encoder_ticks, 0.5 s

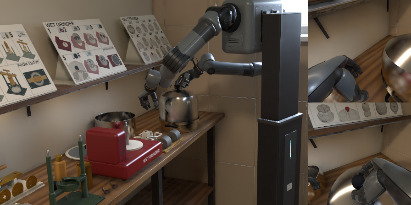R joints 5 18 -51 108 -12 -57 97, 492 51 1034, 14 63 -77, 94 -33 -11, 17, tips 18 22 123, 25 67 124, 6 45 64, -14 42 57. L joints 3 59 -42 108 25 -33 63, 505 245 960, -1 -33 -94, -100 -4 3, 46, tips 17 -15 124, 26 -77 124, 6 -78 125, -13 -40 66. Torso joints 880. Base. Camera -1095 1672 1473, 72 -65 -22, -68 -74 -4
2110,2255,1466,3280,1917,1400,3154,17,18,22,123,25,67,124,6,45,64,-14,42,57,2081,2725,1575,3275,2336,1674,2761,46,17,-15,124,26,-77,124,6,-78,125,-13,-40,66,880,0,0,2048

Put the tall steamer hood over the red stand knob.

2110,2255,1466,3279,1916,1400,3154,36,17,10,124,27,82,125,6,43,75,-13,41,66,2081,2725,1575,3275,2336,1674,2761,46,17,-15,124,26,-78,124,6,-78,125,-13,-40,66,880,0,0,2048
